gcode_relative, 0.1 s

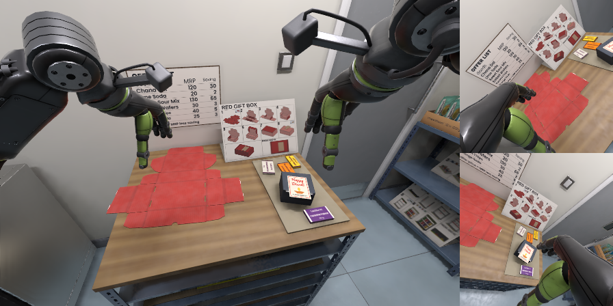R 411 -125 1281, 0 1 -100, 100 0 0, 96, tips 15 -12 123, 21 106 124, 4 106 125, -13 107 122, -28 104 102. L 430 206 1235, 0 1 -100, -100 0 0, 96, tips 15 12 123, 21 -106 124, 4 -106 125, -13 -107 122, -28 -104 102. Base. Head 7 35. Camera 110 -1 1460, 81 11 -58, 12 -99 -1

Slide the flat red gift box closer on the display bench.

T1 G91 G1 X0.4 Y3.0 Z0.2 A-0.1 B0.0 C0.0 S96.0
T2 G91 G1 X0.3 Y2.9 Z-0.6
M100 (base) 2.8 21.4 2.2
